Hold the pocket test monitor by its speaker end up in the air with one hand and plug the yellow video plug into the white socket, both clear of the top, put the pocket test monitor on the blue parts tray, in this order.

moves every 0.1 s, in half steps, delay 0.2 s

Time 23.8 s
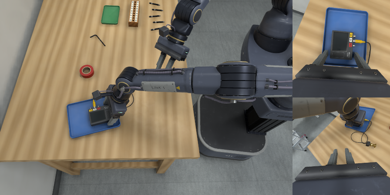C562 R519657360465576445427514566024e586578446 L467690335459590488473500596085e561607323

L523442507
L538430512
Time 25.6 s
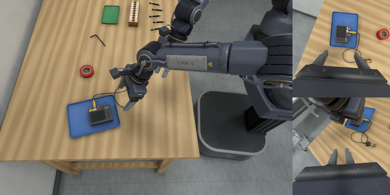C562 R519657360465576445427514566024e586578446 L484665339459590488473500596085e575580319

hold
hold
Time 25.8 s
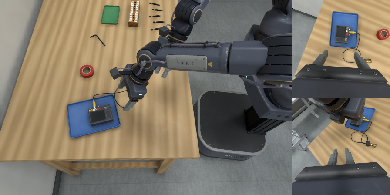C562 R519657360465576445427514566024e586578446 L484665339459590488473500596085e575580319

done
